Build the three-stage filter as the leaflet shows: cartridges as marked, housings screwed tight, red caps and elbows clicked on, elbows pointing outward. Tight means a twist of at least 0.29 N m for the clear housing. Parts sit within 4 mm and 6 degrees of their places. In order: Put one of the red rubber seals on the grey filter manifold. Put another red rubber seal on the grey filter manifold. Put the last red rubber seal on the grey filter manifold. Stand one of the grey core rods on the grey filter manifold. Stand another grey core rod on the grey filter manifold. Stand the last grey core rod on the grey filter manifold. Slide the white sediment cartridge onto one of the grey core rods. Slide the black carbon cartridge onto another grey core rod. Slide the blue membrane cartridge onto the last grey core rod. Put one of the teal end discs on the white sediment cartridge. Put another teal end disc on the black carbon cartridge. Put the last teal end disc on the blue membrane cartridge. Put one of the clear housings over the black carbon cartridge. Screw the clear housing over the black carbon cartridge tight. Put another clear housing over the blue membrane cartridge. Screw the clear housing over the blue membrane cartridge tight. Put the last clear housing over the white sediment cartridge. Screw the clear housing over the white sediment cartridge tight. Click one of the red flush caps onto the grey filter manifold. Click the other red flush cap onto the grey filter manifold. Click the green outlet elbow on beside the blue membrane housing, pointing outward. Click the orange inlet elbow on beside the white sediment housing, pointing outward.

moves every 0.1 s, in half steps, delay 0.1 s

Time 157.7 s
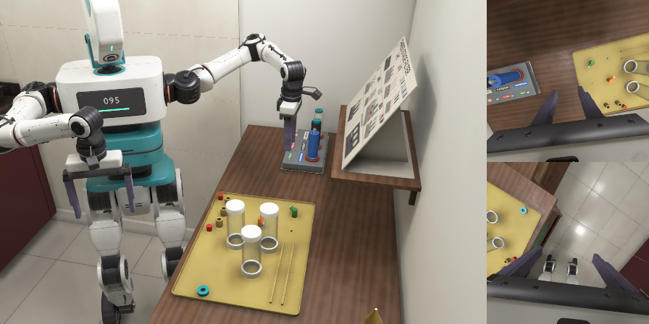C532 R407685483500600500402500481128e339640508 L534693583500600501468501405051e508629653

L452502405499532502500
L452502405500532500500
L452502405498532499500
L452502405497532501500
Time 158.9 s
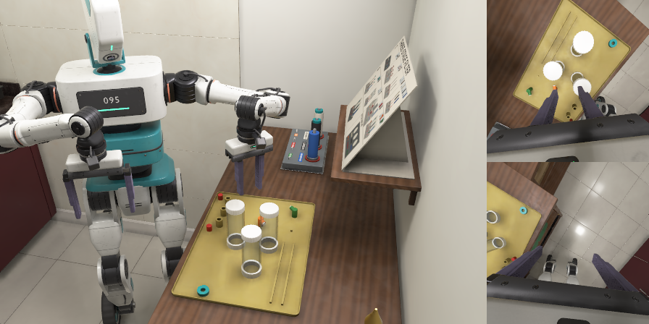C532 R407685483500600500402500481128e339639508 L500695519500600501412500453051e522654585

L448502407498532499500e464472417
L446504407497532501500
L446508407497532501500
L446516408497532501500
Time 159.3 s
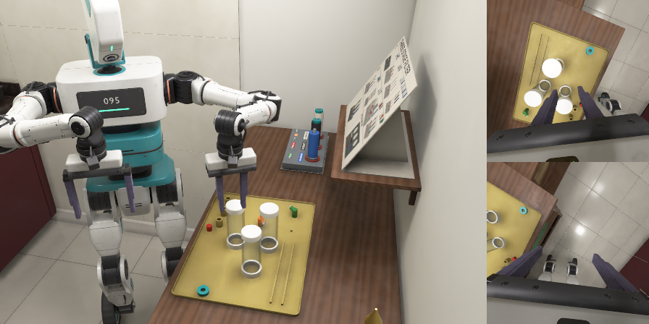C532 R407685483500600500402500481128e339640508 L488695499500600501403500476051e513649566

L445524410497530501500
L447536414497528501500
L453552421496528498500
L462574436496522498500
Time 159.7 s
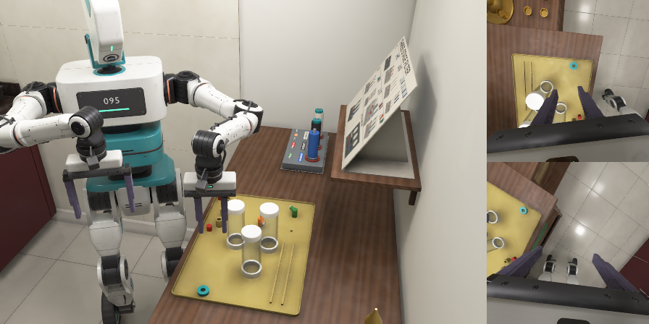C532 R407685483500600500402500481128e339640508 L476700479500600501400500500051e498649548

L473590454497516501500
L488602474e478538490
L496604489497502501500e491546500
L501594498e496550505
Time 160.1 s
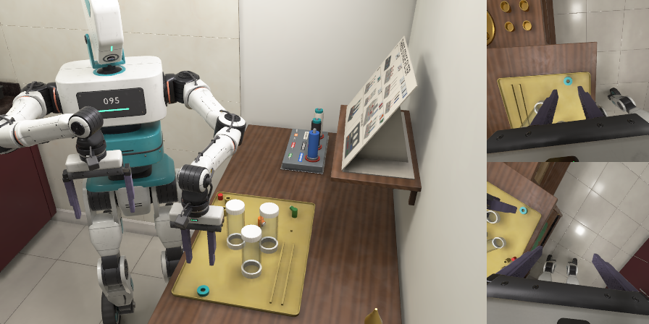C532 R407685483500600500402500481128e339640508 L469718468500600501401500513051e487655541

L502578501
L500556500
L500538500
L502518501
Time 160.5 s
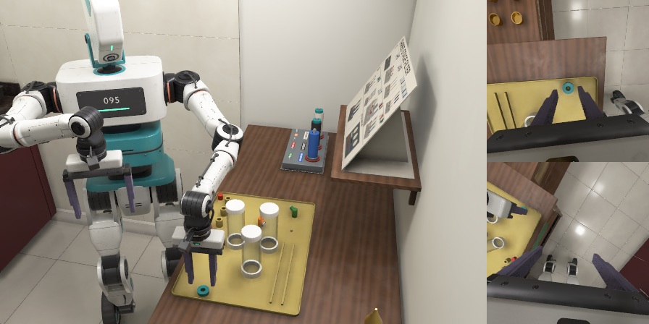C532 R407685483500600500402500481128e339639508 L469735468500600500401500513051e485664542

hold
hold
hold
L498514499
